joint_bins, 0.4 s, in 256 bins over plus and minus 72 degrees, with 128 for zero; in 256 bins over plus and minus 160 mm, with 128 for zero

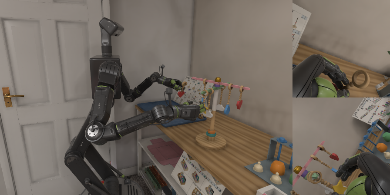R joints -16 39 31 115 92 -35 51, 462 -372 1100, 57 82 0, 82 -57 -8, 30, tips 15 24 125, 24 69 126, 6 69 125, -10 40 66, -22 39 59. L joints 23 21 -23 122 21 -61 92, 528 57 1079, 38 -85 -37, -90 -43 5, 5, tips 15 -36 125, 24 -56 126, 6 -57 126, -10 -43 56, -22 -42 51. Torso joints 474. Base. Camera 100 -1243 1383, 13 96 -27, 99 -13 0

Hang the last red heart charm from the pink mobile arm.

128 128 128 128 128 128 129 81 128 128 128 128 128 128 128 128 128 128 128 128 128 128 128 132 113 112 124 113 149 145 0 128 128 128 128 128 128 128 128 128 128 128 128 128 128 128 128 128 128 128
